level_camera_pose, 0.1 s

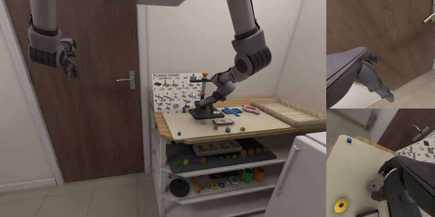R 260 410 862, 0 100 0, -95 0 33, 57, tips 15 11 125, 24 83 125, 5 83 125, -11 40 66, -27 38 59. L -580 199 982, 0 100 0, 19 0 -98, 96, tips 15 12 123, 26 -105 124, 5 -106 125, -16 -106 122, -40 -102 103. Base. Camera 471, 0 38 92, 100 -1 0
R565603465500600500405500533057t500500500i500500500m500500500r500500500l500500500 L355550496500600500519500402096t500500500i500500500m500500500r500500500l500500500 B500500500

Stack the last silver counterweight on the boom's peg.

R565605465500600500405500533058r500500499l500500499
